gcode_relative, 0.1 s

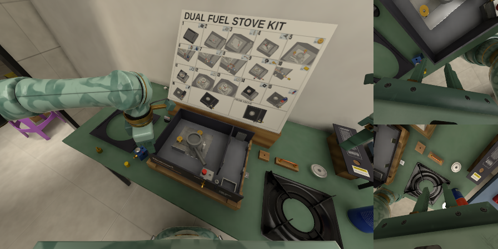R 335 -426 257, 0 0 -100, 34 -94 1, 32. L 389 119 168, 0 -1 -100, -96 -26 0, 43. Base. Head 0 50. Camera 153 0 545, 64 0 -76, 0 -100 0

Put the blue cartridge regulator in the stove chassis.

T2 G91 G1 X4.7 Y10.5 Z1.0 A-0.1 B0.1 C7.2 S43.2
